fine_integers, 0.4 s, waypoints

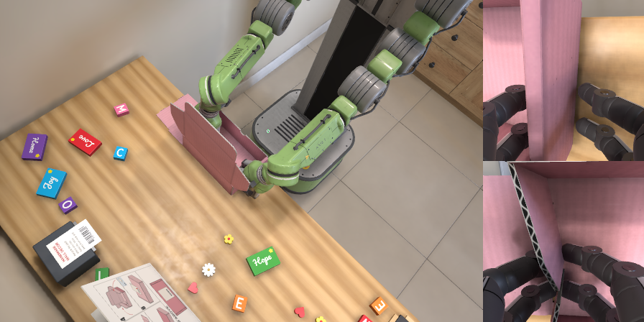R 656 -96 17, 4 -8 -100, 0 100 -8, 0, tips 19 -8 146, 18 5 145, -18 2 143, -18 -11 145. L 672 115 27, -1 -37 -93, 1 93 -37, 25, tips 18 20 147, 18 -21 147, -18 -21 147, -18 20 146. Base. Camera 1129 355 1140, -40 -24 -89, -70 70 13
65571,-9599,1706,33,30949,-1228,0,1855,-785,14570,1842,472,14495,-1842,180,14332,-1842,-1098,14493,67196,11514,2716,-218,-30789,5978,2521,1817,2014,14659,1842,-2107,14656,-1842,-2063,14684,-1842,2013,14641,0,0,0

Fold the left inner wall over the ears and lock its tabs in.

65489,-9665,1253,22,31000,-1199,0,1954,1430,13361,1742,-2729,12391,-1942,-2511,12541,-1942,1909,12789,67255,11565,2689,-194,-30774,5962,1628,1817,1514,14659,1842,-1581,14656,-1842,-1916,14678,-1842,1513,14641,8,-5,1
